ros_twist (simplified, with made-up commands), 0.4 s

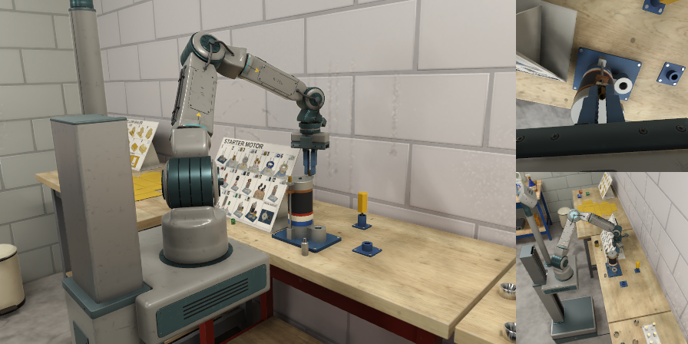R 550 89 209, 0 0 -100, 35 -94 0, 9. Base. Camera -403 -743 500, 64 73 -22, 74 -67 -3

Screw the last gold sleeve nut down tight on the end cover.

twist: {linear: {x: -0.001, y: -0.001, z: 0.000}, angular: {x: 0.00, y: 0.00, z: 0.04}}
gripper: {position: 0.024}
cmd_vel: {linear: {x: 0.000, y: 0.000}, angular: {z: 0.000}}
